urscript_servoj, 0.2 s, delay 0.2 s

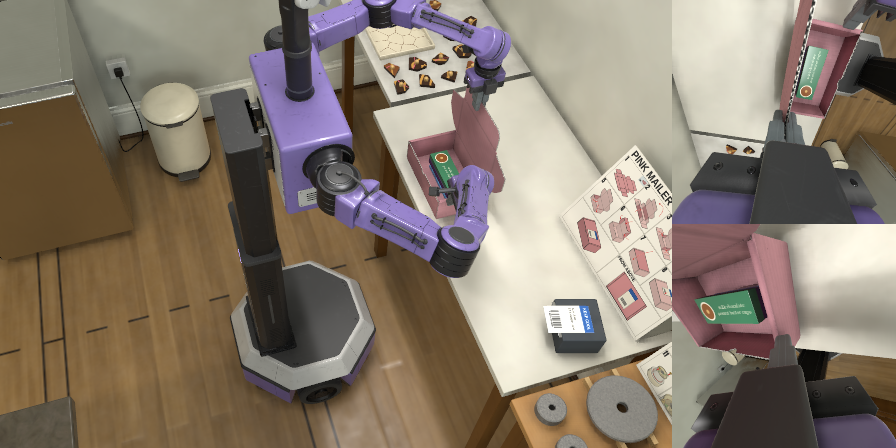R joints 88 54 67 112 -69 -54 65, 440 -126 88, 0 43 -90, -1 -90 -43, 0. L joints 96 16 93 74 -47 -118 7, 559 36 282, 1 1 -100, -100 0 -1, 7. Torso joints 831. Base. Camera -202 -1156 1626, 16 56 -82, 96 -29 -1
servoj([1.5330, 0.9510, 1.1728, 1.9504, -1.2093, -0.9505, 1.1381]) # right
rq_move(255) # right
servoj([1.6686, 0.2863, 1.6172, 1.2888, -0.8235, -2.0540, 0.1238]) # left
rq_move(237) # left
set_torso([0.831])
set_base([0.000, 0.000, 0.0000])

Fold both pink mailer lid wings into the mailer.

servoj([1.5262, 0.9385, 1.1668, 1.9395, -1.2183, -0.9498, 1.1399]) # right
servoj([1.6447, 0.3980, 1.6218, 1.5734, -1.1846, -1.8713, 0.1966]) # left
rq_move(254) # left
set_base([0.000, 0.000, -0.0002])
